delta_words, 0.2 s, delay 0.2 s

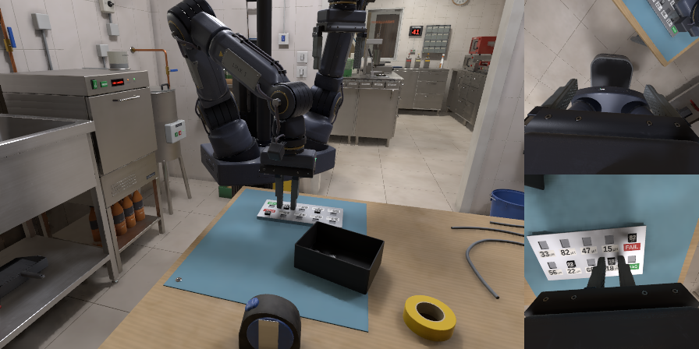R 55 313 627, 0 100 0, -97 0 26, 19. L 190 31 841, 0 100 0, -92 0 -39, 110. Camera 334, 0 36 93, 100 0 0

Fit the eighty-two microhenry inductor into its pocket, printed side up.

R up 6 near 1 tipaway 0 open 2 L right 0
